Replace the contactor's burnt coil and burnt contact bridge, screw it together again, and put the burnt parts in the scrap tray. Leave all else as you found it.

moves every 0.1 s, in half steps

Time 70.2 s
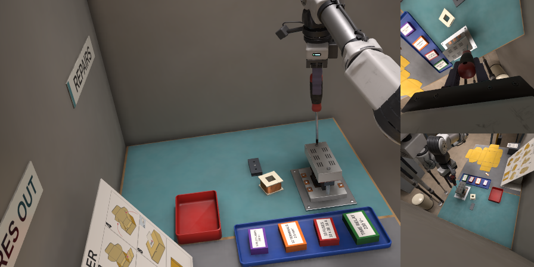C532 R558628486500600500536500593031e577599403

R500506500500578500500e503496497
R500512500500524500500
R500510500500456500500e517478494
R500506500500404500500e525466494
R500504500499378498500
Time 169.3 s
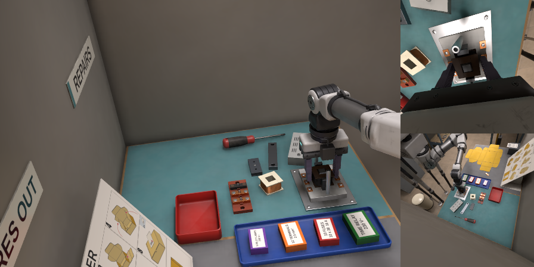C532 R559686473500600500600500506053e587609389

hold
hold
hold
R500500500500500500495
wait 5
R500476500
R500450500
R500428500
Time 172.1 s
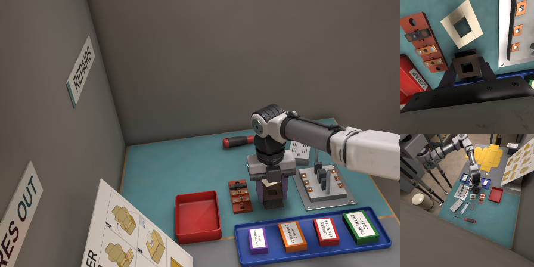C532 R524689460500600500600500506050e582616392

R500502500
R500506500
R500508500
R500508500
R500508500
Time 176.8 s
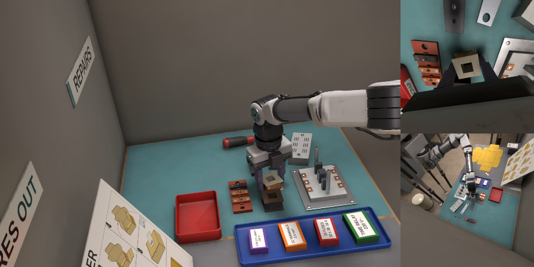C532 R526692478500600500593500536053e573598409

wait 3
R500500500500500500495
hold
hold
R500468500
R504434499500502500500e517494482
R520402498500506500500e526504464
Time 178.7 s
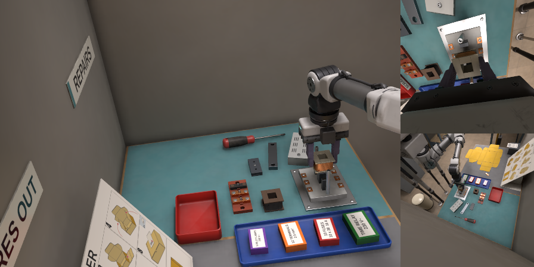C532 R559674473500600500600500506050e590600390

R500498500500502500500
hold
hold
R500500500
R501504502
R501508502
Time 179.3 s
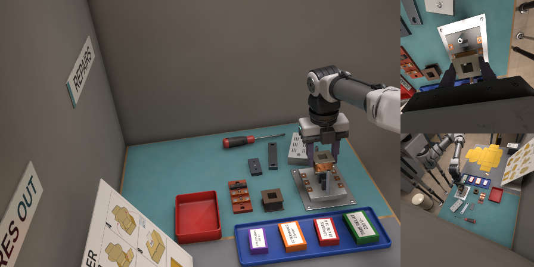C532 R559675473500600500600500505050e590600390

R500510500
R500510500
R500510500
R500510500
R500510500
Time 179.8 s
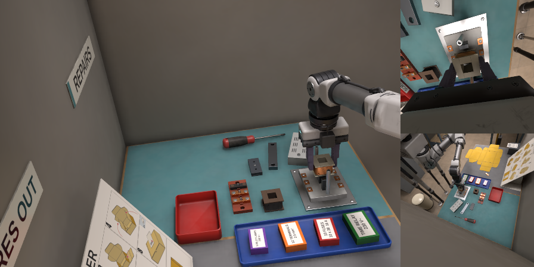C532 R559678473500600500600500505050e589601390

R500510500
R500510500
R500510500
hold
hold
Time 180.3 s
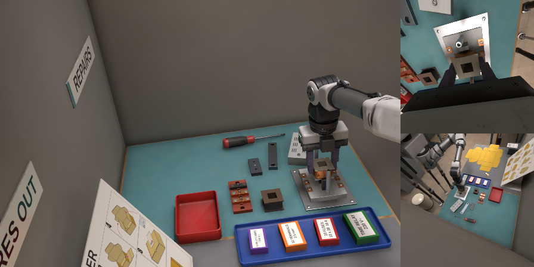C532 R559681473500600500600500505050e589603390

hold
R500514500
R500530500
R500530500
R500520500
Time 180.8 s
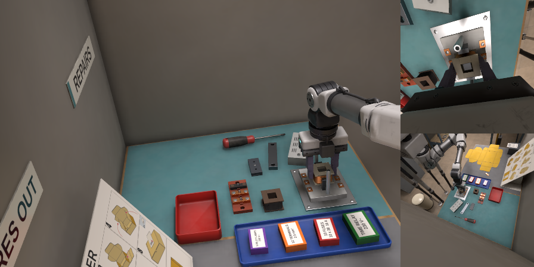C532 R559685473500600500600500505050e587605390

hold
hold
hold
R500500500500500500514
hold
hold
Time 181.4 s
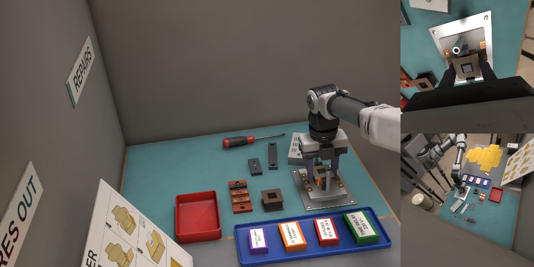C532 R559686473500600500600500505058e587606390

hold
hold
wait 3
R500476500
R500450500500500500478e516472497
R500424500e523460499
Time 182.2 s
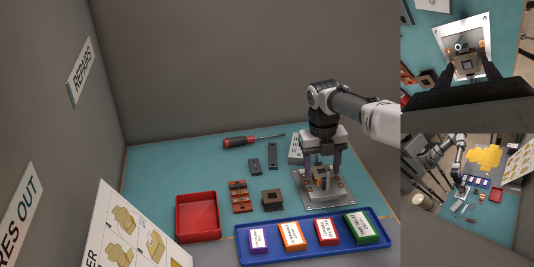C532 R559682473500600500600500505064e588603390

R496414506e518458505
R477420533500504500500
R456436565500508500500
R438468589500512500500
R431496600500512500500
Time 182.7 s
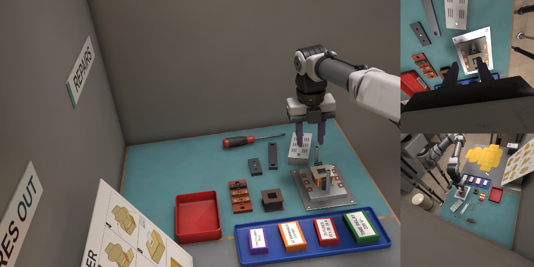C532 R551664484500600500600500500042e581596400

R428512603500514500500
R428518603500514500500e421518601
R433536597500512500500e432526596
R441556584501510502500e443536584
R463576554e460544553
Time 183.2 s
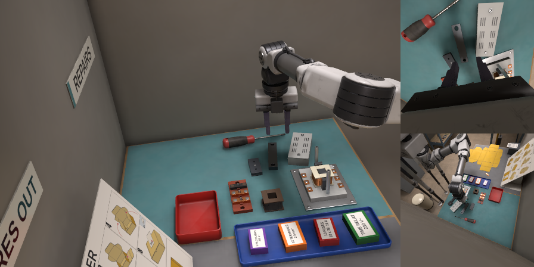C532 R534671509501600500599499490042e562602424

R482582523501504502500e476542524
R495570504e489534504
R497548499e494522500
R500526500
hold
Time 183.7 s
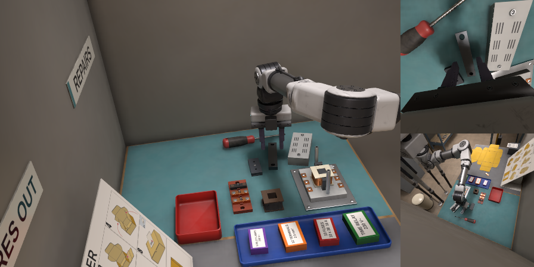C532 R531686512500600500599500488042e558610428

hold
hold
R500518500
R500536500
R500542500
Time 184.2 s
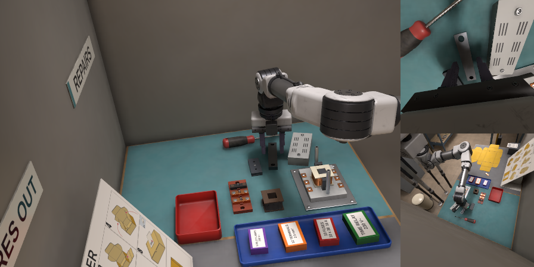C532 R532690512500600500599500488042e558612428

R500534500
R500518500
R500506500
hold
R500500500500500500478
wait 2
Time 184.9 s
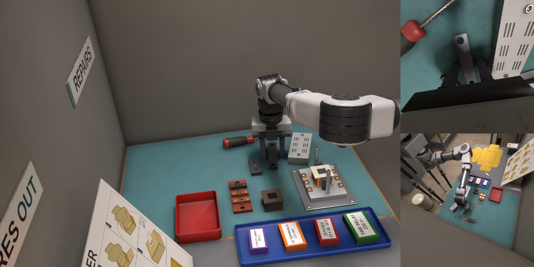C532 R532694512500600500599500488035e557614428

hold
hold
hold
hold
R500500500500500500493
R500500500500500500504
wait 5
R500470500e504480501
R500436500e510464497
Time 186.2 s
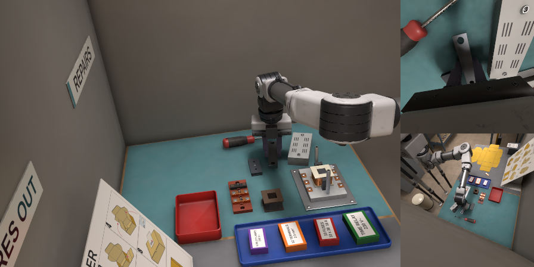C532 R531691512500600500599500488026e557613428

R500400500e515448495
R504382494e520444489
R517384475500498500500e531442471
R534402449500494500500e543446446
R554442421500490500500e556460421
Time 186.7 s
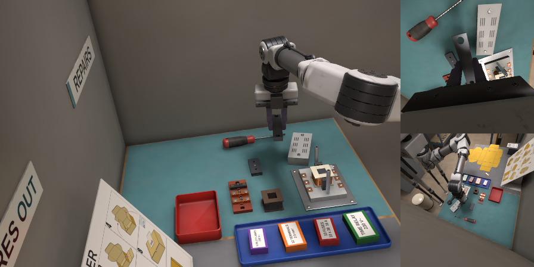C532 R535666507499600500599501490026e564600422

R567478403500488500500e566478405
R573504394499486498500e575490400
R572512397499486498500e581494405
R565512408499486498500e580498415
R556510421500488500500e574500430
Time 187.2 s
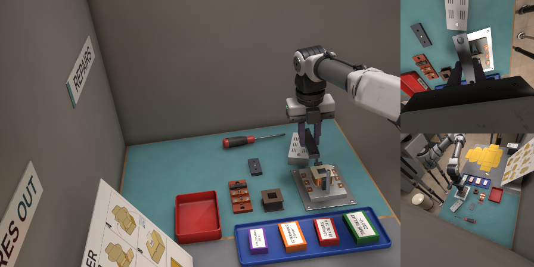C532 R554665481500600500600500502026e583596398

R542508440500492500500e561502447
R529506459499496498500
R514502479499498498500
hold
hold
hold
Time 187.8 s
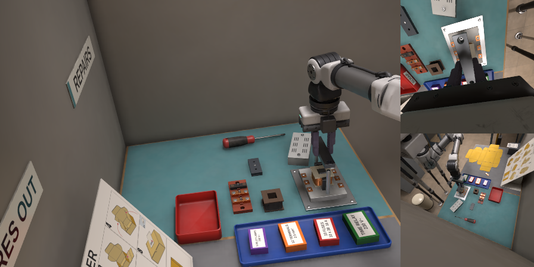C532 R559667473500600500600500505026e593597390

R500502500
R500506500
R500510500
R500510500500498500500
R500510500
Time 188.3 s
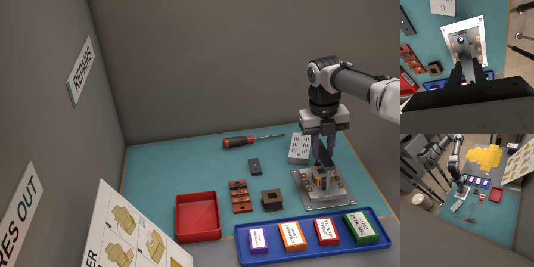C532 R559669473500600500600500506026e592597390

R500510500
R500510500
R500510500
R501510502
R501510502
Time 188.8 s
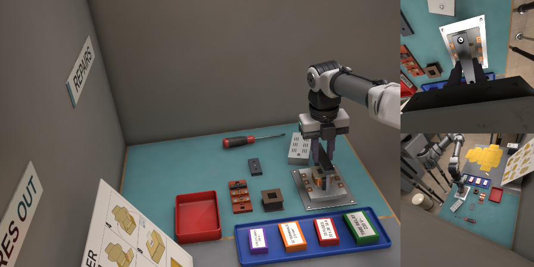C532 R559672473500600500600500506026e591599390

R500510500
R500512500
R500512500
R500510500
R500510500
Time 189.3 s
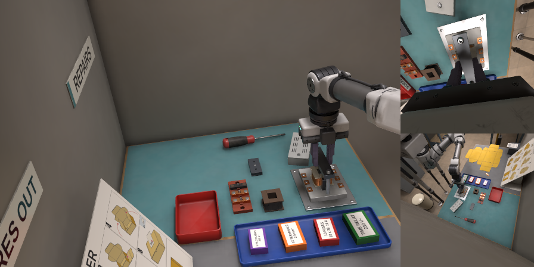C532 R559675473500600500600500506026e590600390

R500510500
R500510500
R500510500
R500510500
R500510500
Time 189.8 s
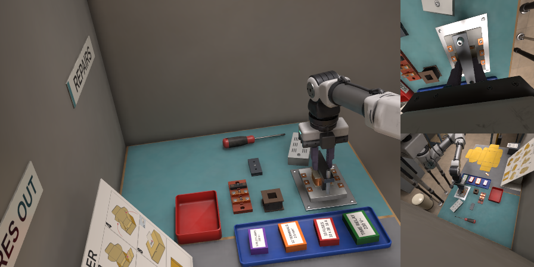C532 R559678473500600500600500506026e589602390

R500510500
R502510499
R502508499
R500502500e501496502
Re501494502
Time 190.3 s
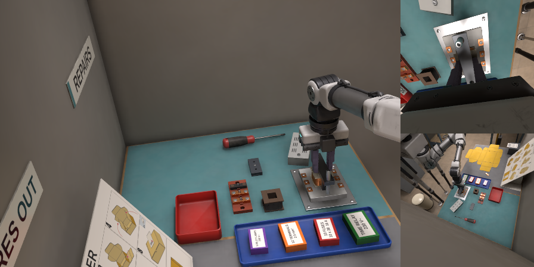C532 R559680473500600500600500506026e589602390

hold
hold
R500502500500500500516
hold
hold
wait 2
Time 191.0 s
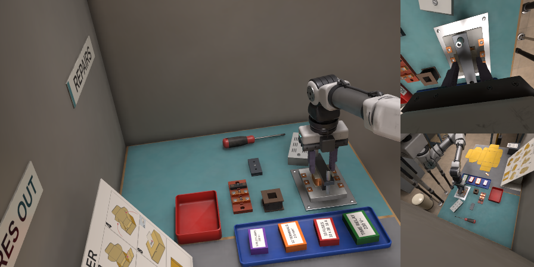C532 R559680473500600500600500506041e589602391

hold
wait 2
R500470500500500500522
R493446498
R453452496
R408480496e473502519
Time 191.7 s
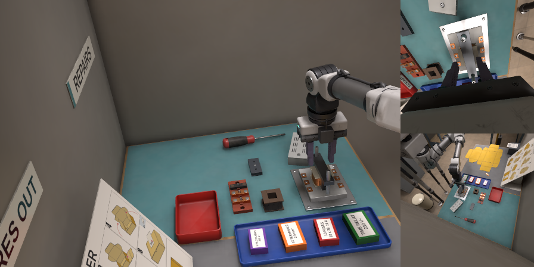C532 R555673473500600500600500506047e590600391

R377510496e453518530
R368526494e446528534
R365532493e441538540
R365532493e443536544
R376532494e447536544
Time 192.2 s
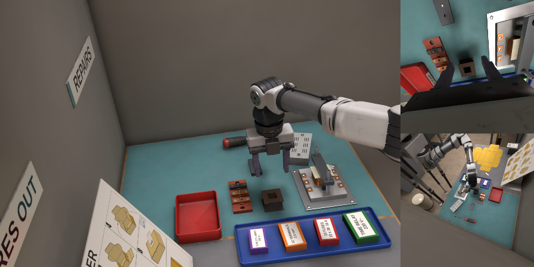C532 R523678472501600500600499506064e576607400

R393528495e455532542
R419520497e467526534
R444514497e478516524
R470508499
hold
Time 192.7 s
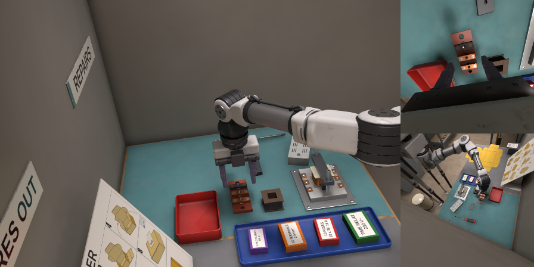C532 R504683471501600500600499506064e568613408

hold
hold
R500518500
R500536500
R500544500
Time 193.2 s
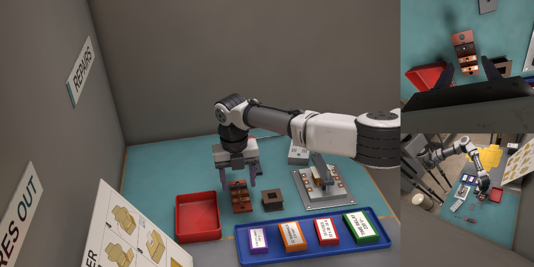C532 R504686471500600500600500506064e567615408

R500538500
R500534500
R501530502
hold
R500506500
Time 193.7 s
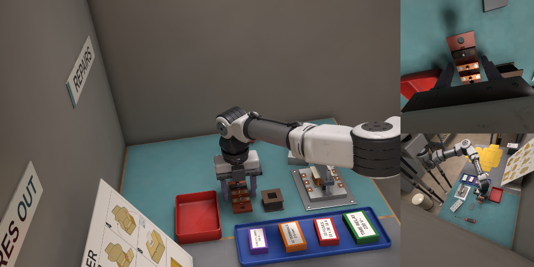C532 R504694471500600500600500506064e567619408

hold
R500500500500500500479
R500500500
hold
hold
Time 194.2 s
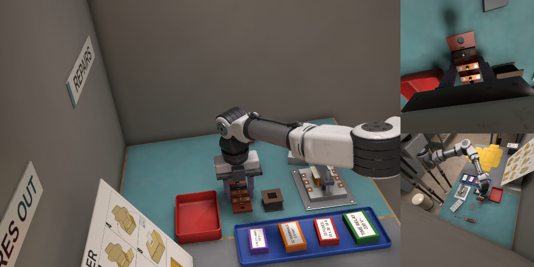C532 R504694471500600500600500506050e567620408

hold
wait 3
R500466500e504474501
R500430500e508458499
R502390499e513444500
R513374500e516440499
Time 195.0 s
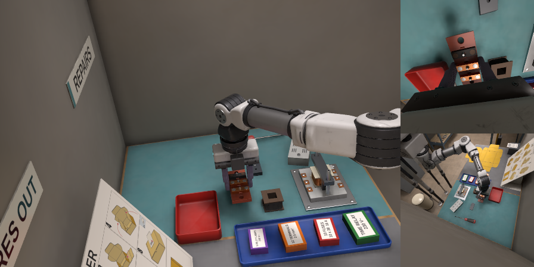C532 R504682471500600500600500506049e568613408

R545382502e532436483
R583410505e546444466
R615456505e556458452
R632490506e559472449
R638510506e558480452
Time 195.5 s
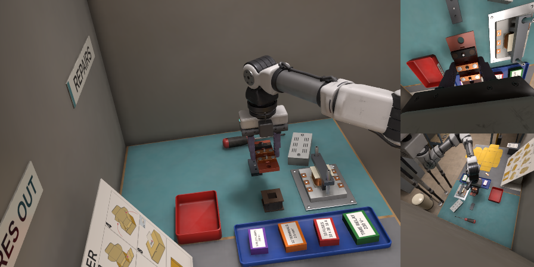C532 R525664472499600500600501506049e580600400

R639514508e555484457
R626512506e550484465
R609510505e541488472
R583508505e531492479
R558506504e521496487
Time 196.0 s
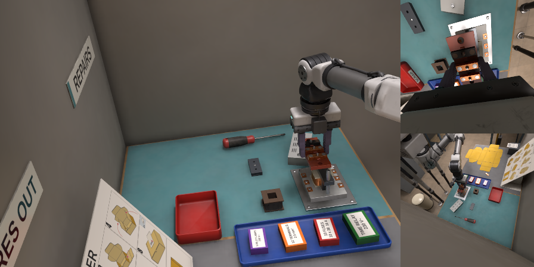C532 R555667473499600500600501506049e591596391

R530504503
hold
hold
hold
R500500500
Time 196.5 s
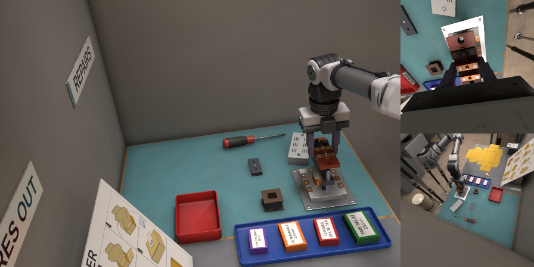C532 R559667473500600500600500506049e593596391

R500504500
R500508500
R498510501
R500510500
R500510500
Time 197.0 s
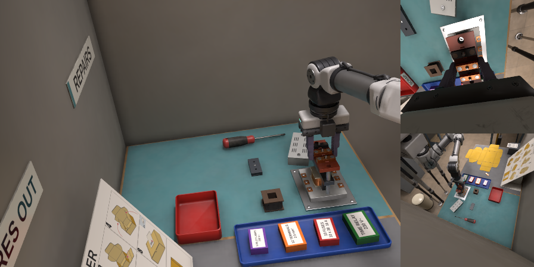C532 R559670473500600500600500506049e592597391

R500510500
R500510500
R500510500
R500510500
R500510500
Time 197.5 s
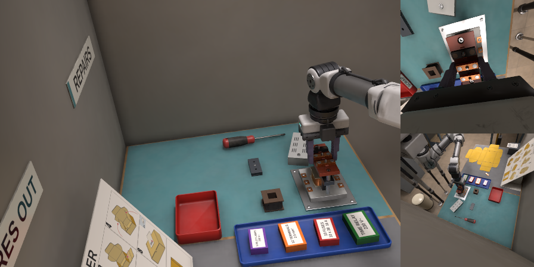C532 R559673473500600500600500506049e591598391

R500510500
R500510500
R500510500
R500510500
R500510500
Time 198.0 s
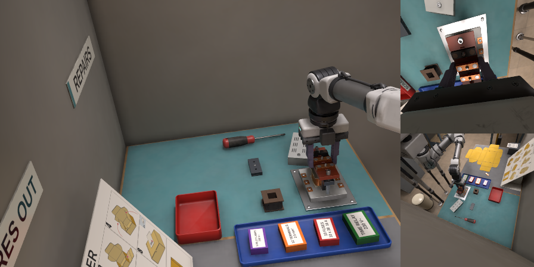C532 R559676473500600500600500506049e590599391

R500508500
R500508500
R500508500
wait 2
R500502500500500500515
hold
